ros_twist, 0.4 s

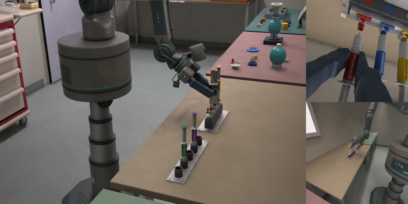R 179 -626 146, 43 -67 -60, 84 54 1, 15. Base. Camera -852 -1639 720, 54 74 -39, 80 -60 -3

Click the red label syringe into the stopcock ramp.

twist: {linear: {x: -0.002, y: -0.001, z: -0.006}, angular: {x: -0.02, y: 0.01, z: 0.00}}
gripper: {position: 0.008}
cmd_vel: {linear: {x: 0.000, y: 0.000}, angular: {z: 0.000}}
